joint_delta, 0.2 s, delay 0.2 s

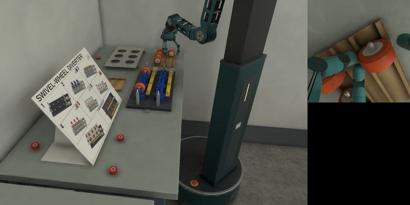R joints 4 2 100 -10 -63 -165, 455 -44 34, 0 0 -100, -95 30 0, 45, tips 0 -13 152, 58 34 153, -11 6 152. Torso joints 811. Base. Camera -655 1026 632, 64 -54 -55, -65 -76 1

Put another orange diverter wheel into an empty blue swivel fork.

R500500500500501500475t500506499i491494501m505497499 B500500500
